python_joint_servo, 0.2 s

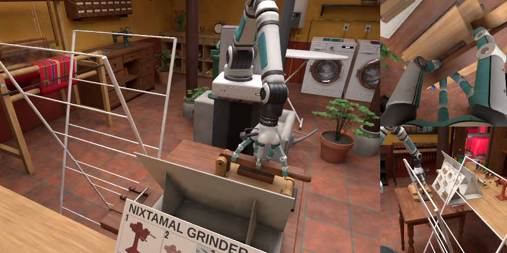R joints -22 32 110 -6 35 -146, 548 182 123, 9 -3 -100, -99 12 -9, 27, tips 0 -22 147, 89 -29 145, 13 16 146, -13 16 146, -89 -29 145. Torso joints 719. Base. Camera 1343 195 649, -84 -30 -45, -33 94 0
arm.servo_j([-0.386, 0.552, 1.917, -0.113, 0.603, -2.543])
arm.gripper.move(0.027)
arm.move_thumb(0.000, -0.022, 0.147)
arm.move_index(0.089, -0.029, 0.145)
arm.move_middle(0.013, 0.016, 0.146)
arm.move_ring(-0.013, 0.016, 0.146)
arm.move_little(-0.089, -0.029, 0.145)
torso.move(0.719)
base.move(0.000, 0.000, 0.000)

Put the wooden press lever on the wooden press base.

arm.servo_j([-0.385, 0.575, 1.913, -0.116, 0.583, -2.540])
arm.gripper.move(0.011)
arm.move_thumb(0.000, -0.002, 0.134)
arm.move_middle(0.015, 0.001, 0.140)
arm.move_ring(-0.016, 0.001, 0.140)
